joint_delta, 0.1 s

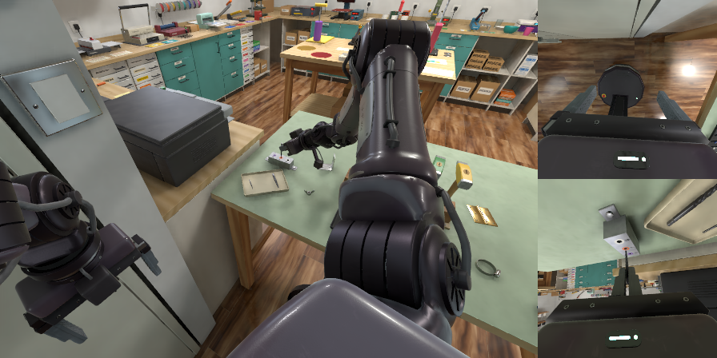R joints 143 54 135 83 39 -1 137, 486 -678 885, 78 -14 -61, 17 98 0, 4. L joints 153 -2 -128 112 -29 46 -152, 373 -41 1000, 0 0 -100, 0 -100 0, 110. Torso joints 660. Camera 104 -71 1377, 44 -59 -67, -80 -60 0

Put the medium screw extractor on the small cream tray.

R504471478506513506472496 L499499500499500500500500
